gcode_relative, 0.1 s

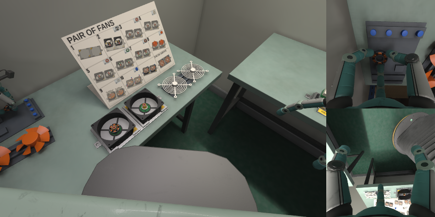R 297 -354 196, 0 0 -100, -24 97 0, 142, tips 0 -82 147, 71 41 147, -71 41 147. L 404 655 44, 0 0 -100, -15 -99 0, 35, tips 0 23 147, 23 -13 147, -24 -14 147. Base. Camera 96 7 543, 57 5 -82, 8 -100 0

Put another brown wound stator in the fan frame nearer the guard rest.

T1 G91 G1 X-0.3 Y0.0 Z0.1
T2 G91 G1 X0.1 Y-10.3 Z16.3 A0.0 B0.0 C0.0 S20.9
